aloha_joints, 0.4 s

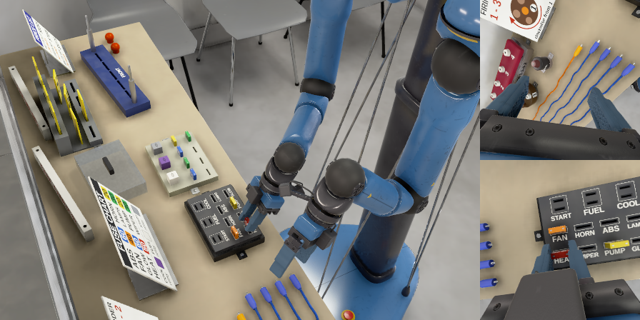R joints -45 -4 106 -20 -81 45, 423 17 71, 48 0 -87, -1 -100 0, 28. L joints 8 -1 139 0 -108 102, 459 271 255, 50 7 -87, -81 -33 -49, 94. Torso joints 718. Base. Camera 846 779 1216, -32 -61 -72, -89 45 1
[0.148, -0.019, 2.423, 0.007, -1.878, 1.779, 1.00, -0.780, -0.068, 1.845, -0.354, -1.413, 0.780, 0.30, 0.718, 0.000, 0.000, 0.000]

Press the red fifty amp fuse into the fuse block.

[0.148, -0.016, 2.418, 0.007, -1.878, 1.779, 1.00, -0.778, -0.070, 1.791, -0.356, -1.361, 0.797, 0.21, 0.718, 0.000, 0.000, 0.000]
